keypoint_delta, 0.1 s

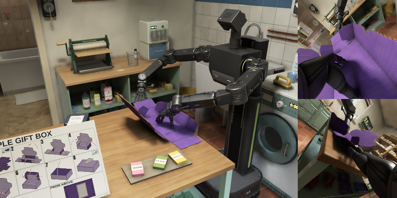R -69 777 1649, -10 94 -32, -2 -32 -95, 27, tips 46 87 63, 27 123 74, 4 129 84, -15 122 82, -34 104 71. L 82 752 1316, -2 100 1, 62 2 -78, 81, tips 13 8 103, 17 -89 104, 3 -89 105, -11 -90 102, -24 -88 86. Base. Camera 765, -1 41 91, 100 3 0

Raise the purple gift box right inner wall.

R504486491498502509498501500t500500500i501501498m500499501r500500500l500501500 L500510502498498504511502489t500498500i500499500m503505502r500500500l500500500 B500500500
